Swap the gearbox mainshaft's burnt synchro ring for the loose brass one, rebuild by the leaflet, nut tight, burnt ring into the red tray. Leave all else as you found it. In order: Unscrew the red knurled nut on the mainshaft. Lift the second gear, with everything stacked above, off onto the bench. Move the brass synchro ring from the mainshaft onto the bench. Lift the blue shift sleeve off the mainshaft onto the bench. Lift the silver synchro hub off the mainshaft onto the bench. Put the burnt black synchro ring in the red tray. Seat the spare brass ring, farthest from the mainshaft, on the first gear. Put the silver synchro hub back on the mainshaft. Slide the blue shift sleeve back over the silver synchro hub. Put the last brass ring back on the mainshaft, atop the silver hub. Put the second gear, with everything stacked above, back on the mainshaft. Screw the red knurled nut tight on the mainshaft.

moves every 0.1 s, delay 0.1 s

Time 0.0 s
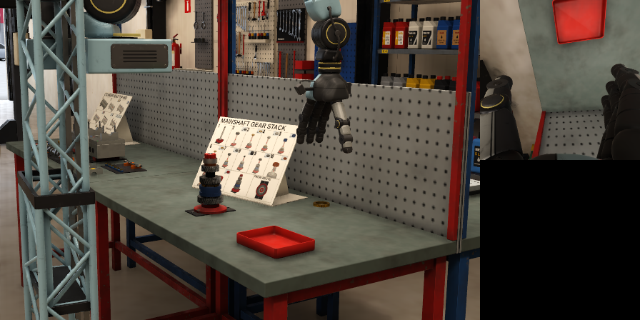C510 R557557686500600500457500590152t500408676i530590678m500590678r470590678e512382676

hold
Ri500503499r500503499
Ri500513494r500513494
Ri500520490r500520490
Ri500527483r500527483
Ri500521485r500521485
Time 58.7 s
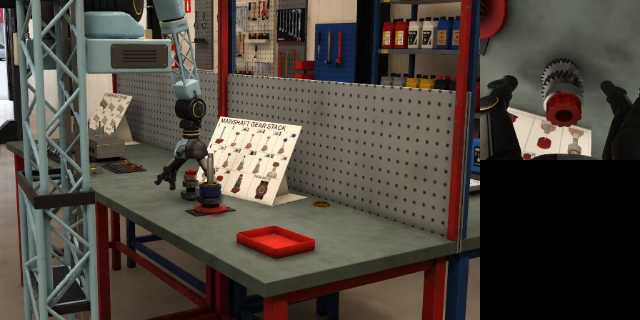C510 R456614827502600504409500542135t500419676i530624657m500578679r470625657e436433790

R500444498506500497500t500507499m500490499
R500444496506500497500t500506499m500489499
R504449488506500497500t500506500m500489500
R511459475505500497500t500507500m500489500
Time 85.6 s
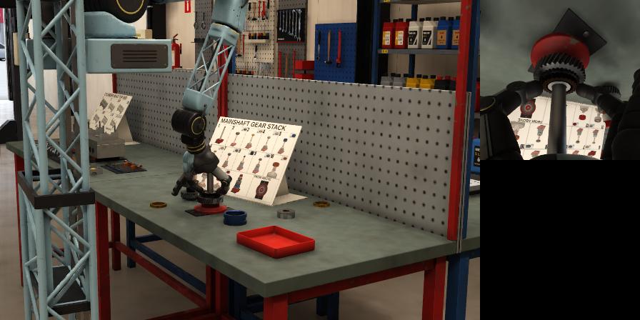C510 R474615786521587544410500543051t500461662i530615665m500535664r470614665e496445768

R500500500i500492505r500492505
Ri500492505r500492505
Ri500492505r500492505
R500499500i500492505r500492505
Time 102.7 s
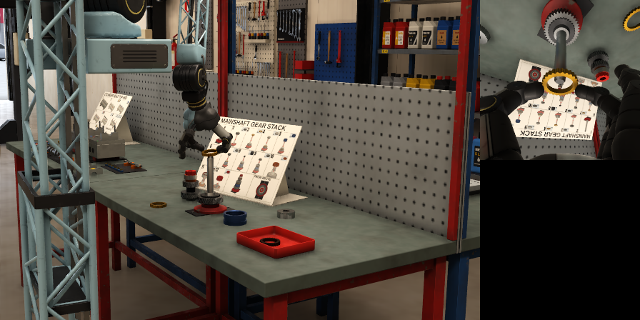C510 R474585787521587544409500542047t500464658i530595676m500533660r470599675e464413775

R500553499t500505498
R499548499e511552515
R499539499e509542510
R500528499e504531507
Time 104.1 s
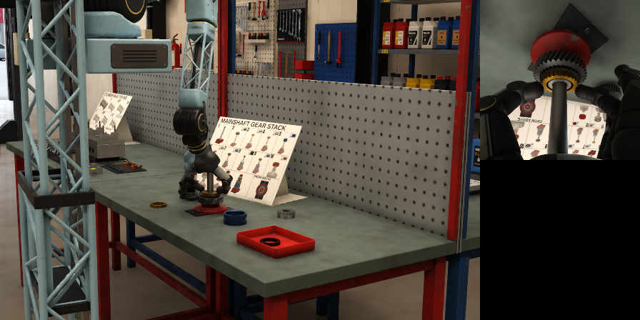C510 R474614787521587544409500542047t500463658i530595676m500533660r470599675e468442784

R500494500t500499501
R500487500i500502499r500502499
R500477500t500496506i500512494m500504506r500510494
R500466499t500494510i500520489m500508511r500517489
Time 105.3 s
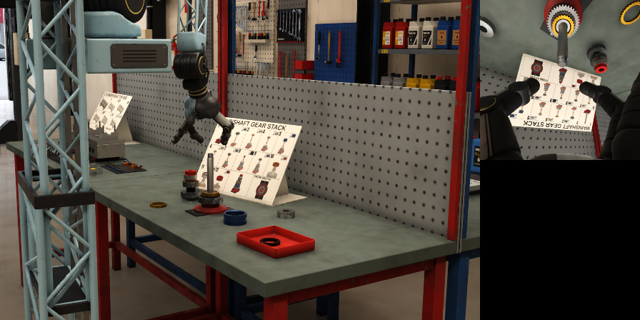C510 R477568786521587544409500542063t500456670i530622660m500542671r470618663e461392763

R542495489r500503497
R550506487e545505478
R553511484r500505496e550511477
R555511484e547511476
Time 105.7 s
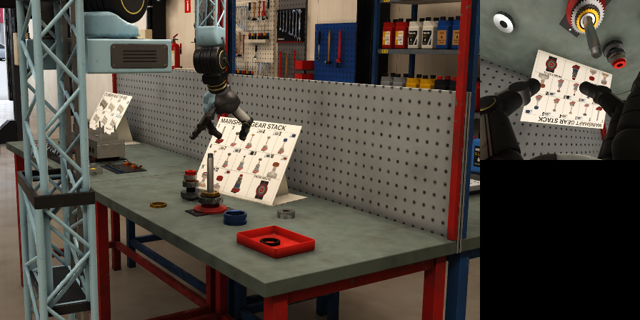C510 R496568781521587544409500542063t500456669i530622660m500542671r470616664e477392754

R554511484r500506495
R553512484r500505495
R554511485r500504496
R553513485r500505496
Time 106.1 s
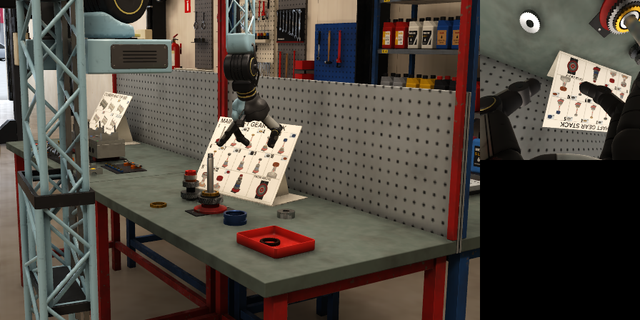C510 R519573775521587544409500542063t500456669i530622660m500542671r470620661e494398744

R548518486r500505496
R540526488
R525539493
R511550497
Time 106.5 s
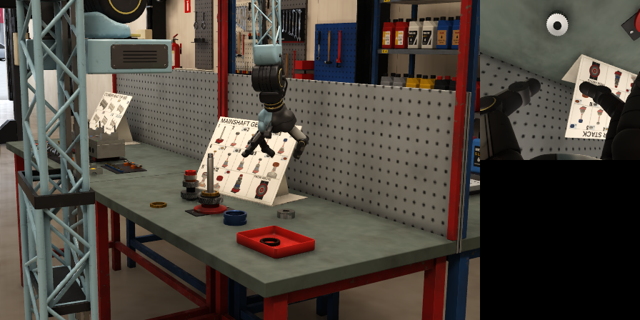C510 R536584770520587544409500542063t500456669i530622660m500542671r470624658e508409738

R502556499500500500500
R500556500e515555516
R499553499
R499548499
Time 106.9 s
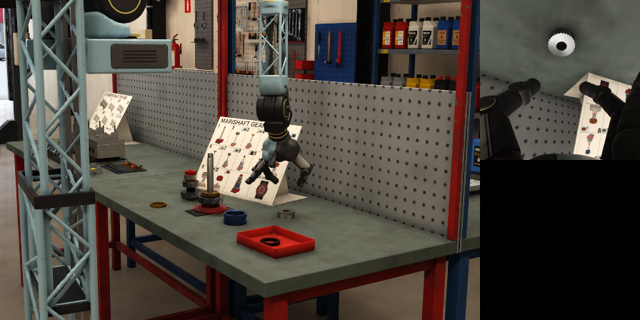C510 R537607770520588544409500542063t500456669i530622660m500542671r470623658e515432744

R498535500
R498522501
R499509500
R500503499
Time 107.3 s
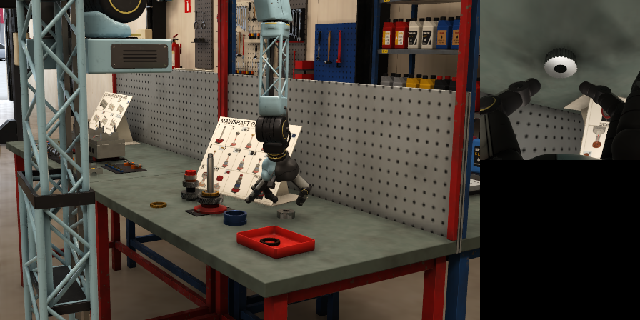C510 R536618770520587544409500542063t500456669i530622660m500542671r470623658e516443746

hold
hold
R499505500
R499511499
R499518499
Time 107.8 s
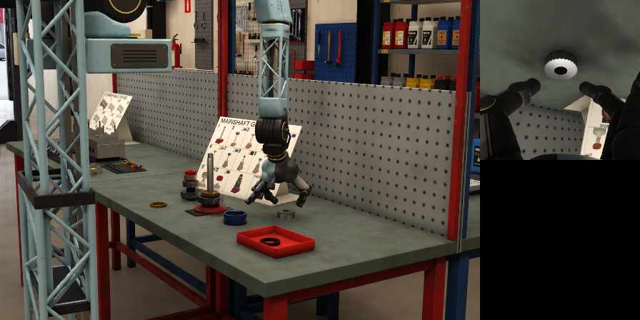C510 R536620770520587544409500542063t500456669i530622660m500542671r470623658e516445747

R499521499
R499518499
R499513500
hold
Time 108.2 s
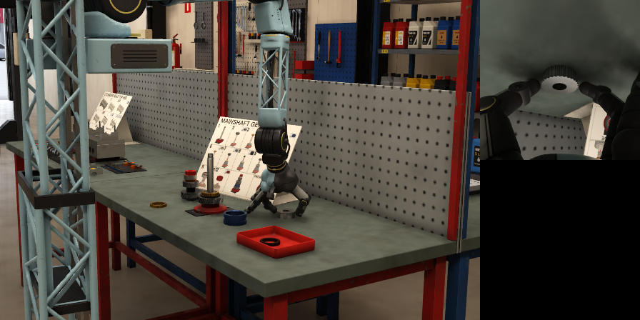C510 R536627770520587544409500542063t500456669i530622660m500542671r470623658e517451748

Rt500503495i500503497m500496495
R499506500t500507489m500493489
Rt500510490i500502498m500491490
Rt500508498m500495501r500501499
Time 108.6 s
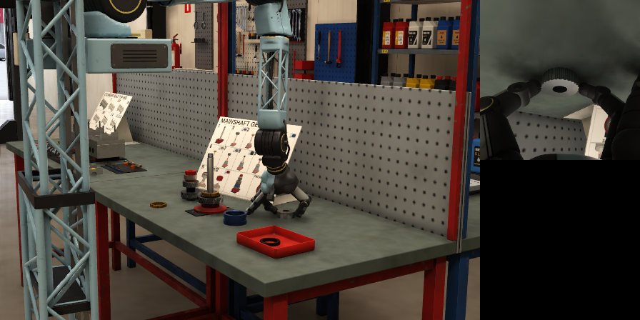C510 R536628770520588544409499542054t500461662i530623659m500537664r470623658e518452747

Rt500510503i500498502m500481500r500498502
Rt500518499i500494505m500468491r500494505
Rt500521496i500491507m500464485r500491507
Rt500522493i500491507m500466483r500491507
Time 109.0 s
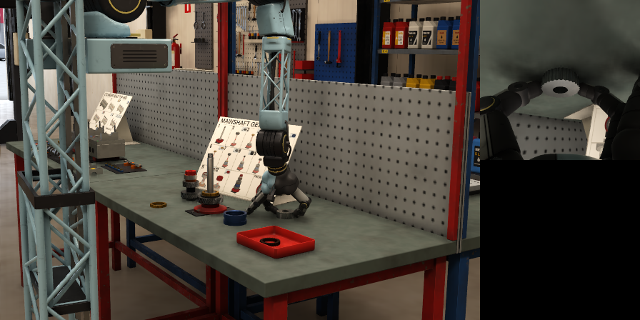C510 R536628770519588544410499543050t500462664i530622659m500535666r470618663e518452747

Rt500523490i500492506m500467482r500494504
R500503500r500498502
Rm500468484
R500499500
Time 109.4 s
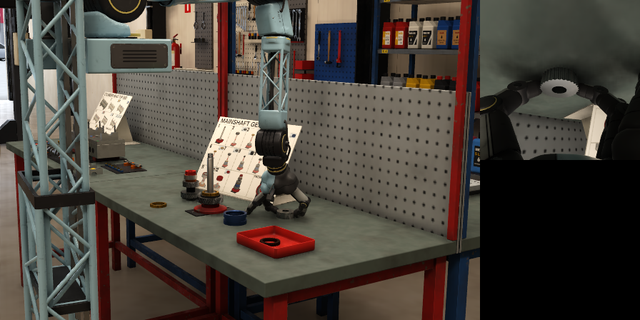C510 R536628770519588544410499543049t500462664i530622659m500534665r470608671e518452747

R500493500r500499501
R501480500i500492506r500496502e496481501
R500465500i500492506r500497502e494466499
R500453500i500492505r500498501e492453496
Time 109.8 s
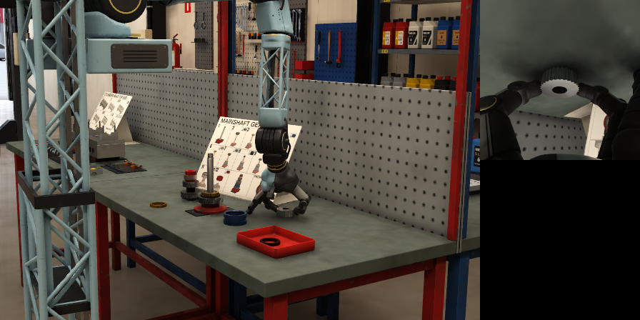C510 R536623770520587544409499542049t500462664i530614665m500534665r470606672e517444746

R499446500i500492505r500497501e491446491
R500443500i500492505r500498501
R500443499i500492505r500497502
R497445500i500492505r500496502
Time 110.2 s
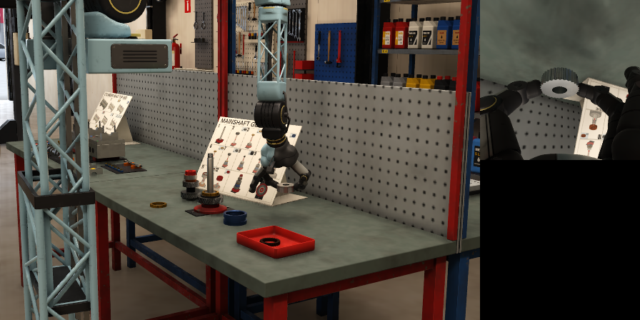C510 R536601770521587544409500542049t500462663i530605671m500534665r470603673e512422742

R492447503i500493503r500498501
R480454506
R466464510i500497501r500498500
R455474513
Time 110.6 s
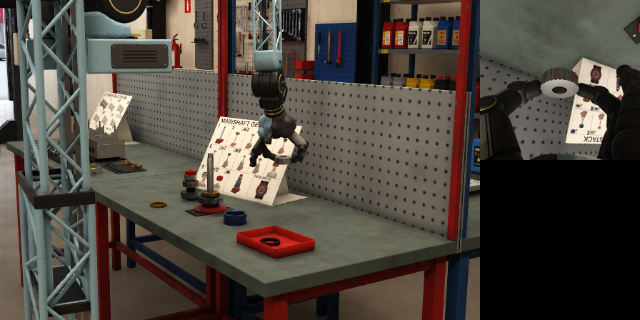C510 R530580771521587544409500542049t500462663i530596675m500534665r470600674e502403741

R451479515i500498501r500497501
R450481515r500496502
R450482514e461482519
R449482514e460482517
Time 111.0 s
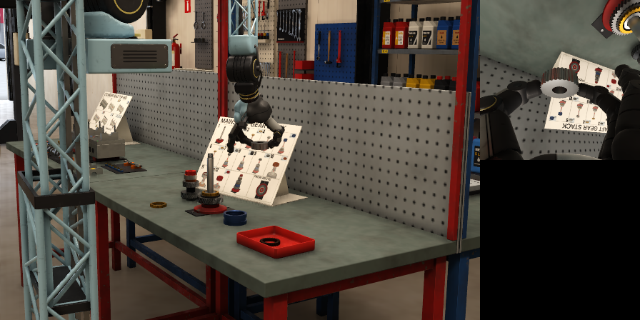C510 R510571777521587544409500542049t500462663i530595676m500534665r470596676e486395749

R449482515e458482516
R449482514e456482514
R451482514e455483512
R456489512e460490513
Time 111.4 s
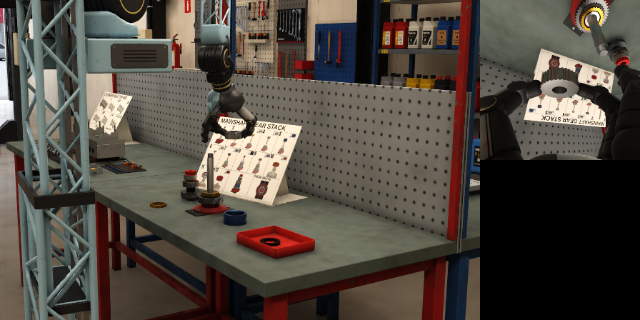C510 R488564783521587544409500542049t500462663i530595676m500534665r470594677e468387755

R464501510e470502517
R475517507e484518522
R487531504e498532527
R495533501500500500500e506535524
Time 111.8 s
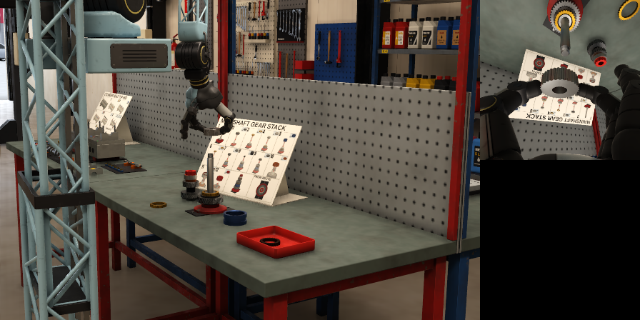C510 R475565787521587544409500542049t500462663i530595676m500534665r470594677e459389761

R499525500
R500514499
hold
hold
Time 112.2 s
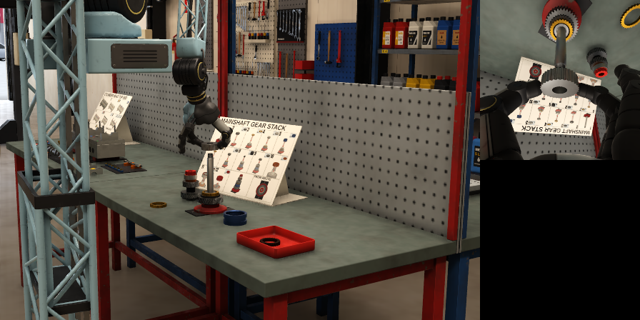C510 R474577787521587544409500542049t500462663i530595676m500534665r470594677e462401770

hold
hold
R500503500
R500509500
R500513500
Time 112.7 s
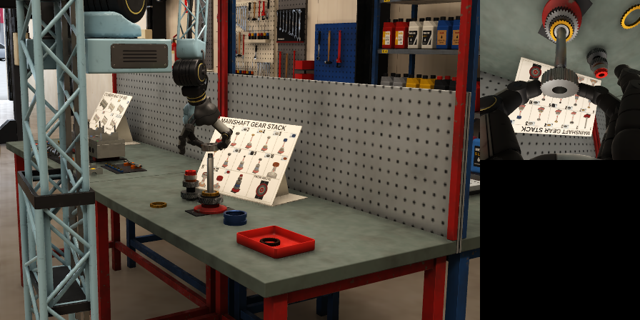C510 R474578787521587544409500542049t500462663i530595676m500534665r470594677e462403770

R500515500
R500517499
R500520499
R500527499
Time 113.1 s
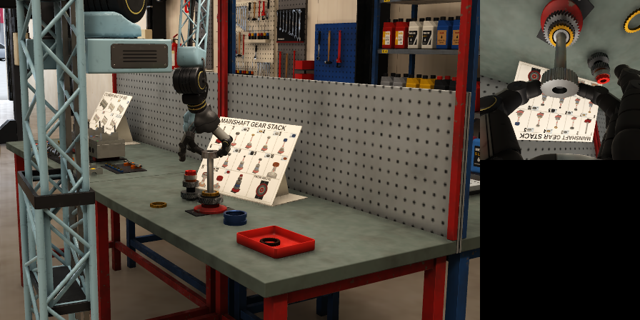C510 R474585787521587544409500542049t500462663i530595676m500534665r470594677e463411775

R499535499
R499542499
R499543499e508548514
R500536499e507540510
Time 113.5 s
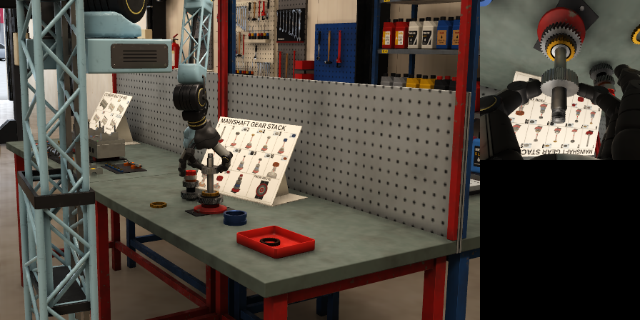C510 R474600787521587544409500543049t500462663i530595676m500534665r470594677e466429781

R500527498e505529507
R499517498e503519504
R499511499
R500505499
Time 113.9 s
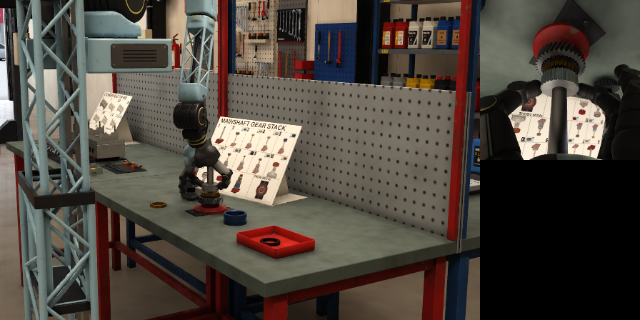C510 R474611787521587544409500543049t500462663i530595676m500534665r470594677e468439783

hold
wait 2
Rt500512496m500482494
Rt500500501m500499500
R500499499t500500501m500500501
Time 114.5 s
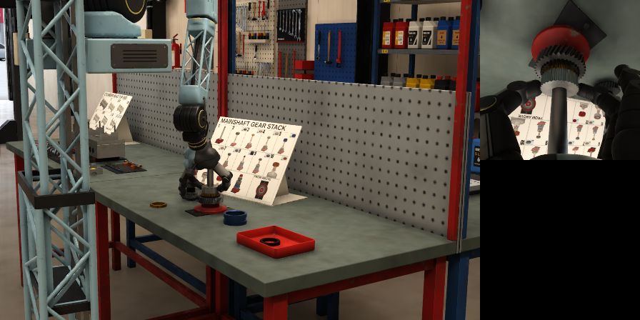C510 R474612787520587544409500542051t500461664i530595676m500535665r470594677e468439783

R500498499t500501500m500499500
R500494500t500501500m500498501
R500487500m500497500
R500476500t500498505m500500506
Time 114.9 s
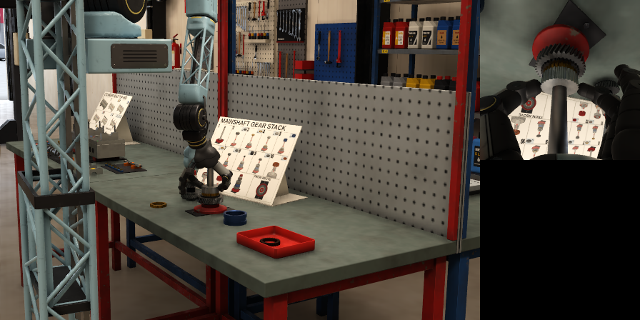C510 R474609787521587544409500542053t500460665i530595676m500536666r470594677e467436783

R500466500t500493510i500509496m500504511r500509496
R500455500t500490510i500519490m500512511r500517491
R500447500t500489506i500522486m500513506r500522486
R500444500t500490503i500518487m500511502r500519487e491439475
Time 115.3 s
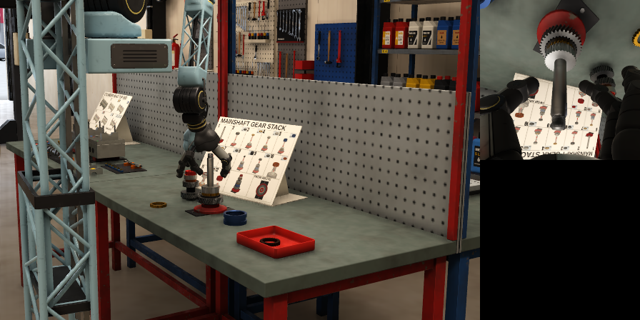C510 R474592787521587544409500542073t500450675i530611668m500547678r470610668e464417777

R500446499i500512491m500507500r500513490e491441472
R501452497i500507494r500507494e491448472
R503460495t500500499m500502500r500503497e494456473
R508477487499499500500i500502498r500505496
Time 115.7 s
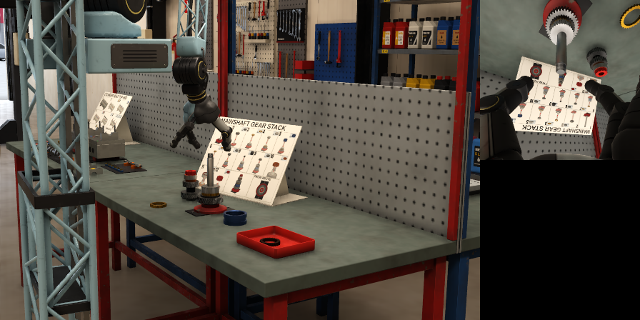C510 R475571786521587544409500542087t500444676i530623658m500553678r470620661e461396766

R513496477498497501500
R518515468497494501500
R521526462497492501500r500501499
R522531459497492501500
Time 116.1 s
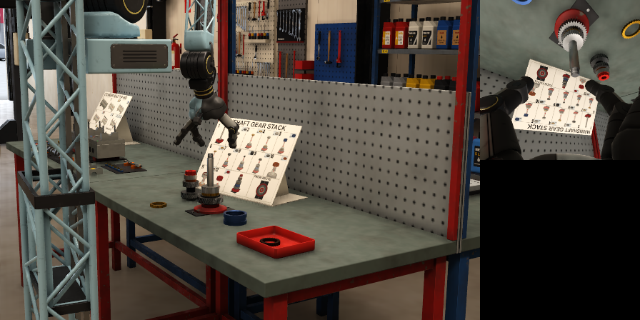C510 R481575774517589542406501535087t500444676i530624657m500554678r470625657e472399762

R522531458497492502500
R522532458496492502500
R521533459496492501500
R518539466496492501500
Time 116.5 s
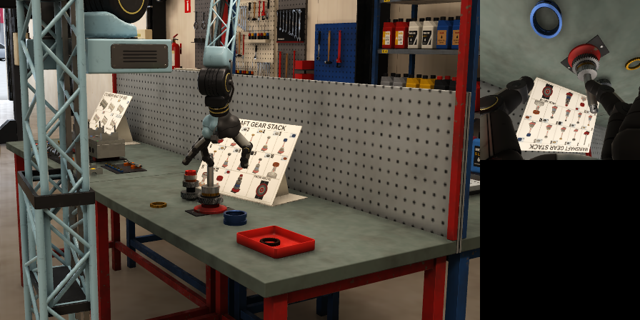C510 R491589757510591539403501524087t500444676i530624657m500554678r470625657e490414760

R513546475496492501500e532548498
R508549486497492501500e522549505
R504547495497493501500e511548509
R501536500497495501500e504535509
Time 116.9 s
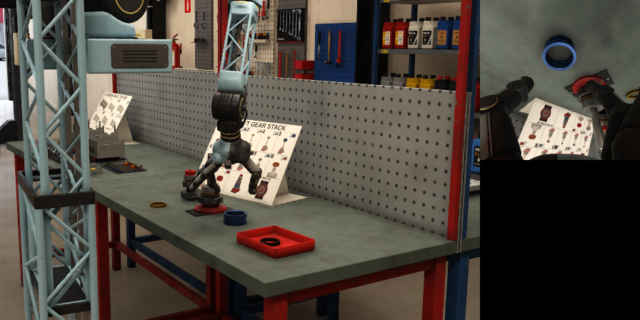C510 R495608750504593536401500512087t500444676i530624657m500554678r470625657e500434761

R500523500498497500500e502520506
R500510499e500510503
hold
hold
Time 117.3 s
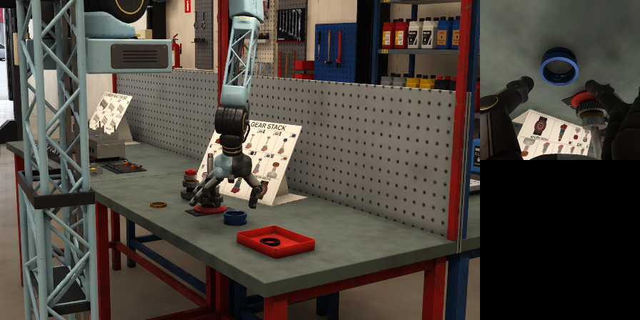C510 R495615750503594534400500509087t500444676i530624657m500554678r470625657e501440762

hold
R500505500
R501511500500499500500
R501517501
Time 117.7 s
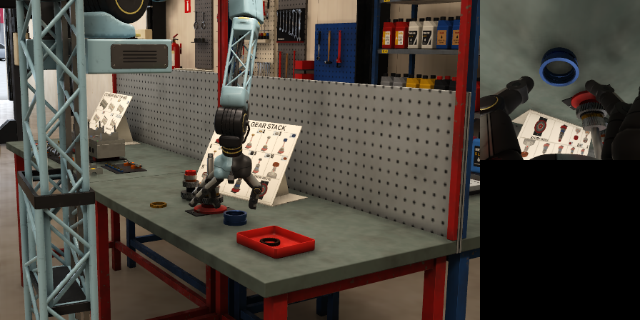C510 R494616750503594534400500509087t500444676i530624657m500554678r470625657e501441762

R501520500t500502500m500498500
R500518500t500505500m500495500
R500512500t500509498m500492498
R500506500t500511493m500490493
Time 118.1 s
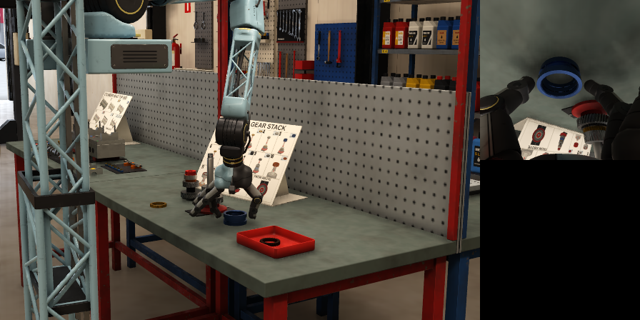C510 R495624750503594534400500509078t500448675i530624657m500549678r470625657e502450764

Rt500504500m500495500
Rt500513500i500495504m500481498r500496503
Rt500524498i500493506m500463492r500493506
Rt500533492i500492506m500453483r500492506
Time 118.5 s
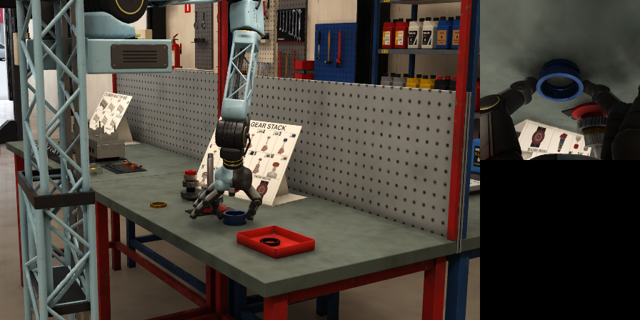C510 R495624750503594534400500509067t500454674i530621660m500543676r470621660e502450764

Rt500532492i500492506r500492506
R500499500t500531491i500492506r500492506
R499494500i500492505r500492505
R499487500500502500500i500492505r500492505
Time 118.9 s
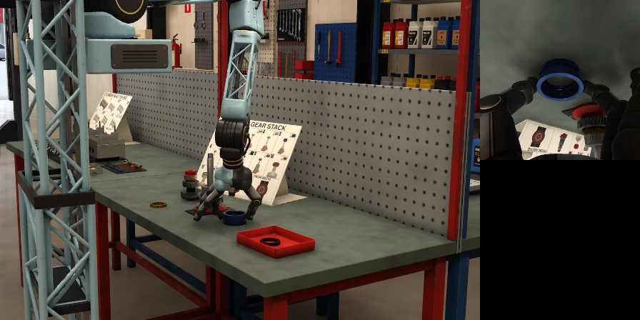C510 R495624750503594534400500509066t500455674i530611667m500543676r470611668e501450764

R500473500500503500500i500492505r500492505
R500460500500504500500i500492505r500492505
R500451500500505500500i500492504r500492505
R499448500500506501500i500492504r500493503
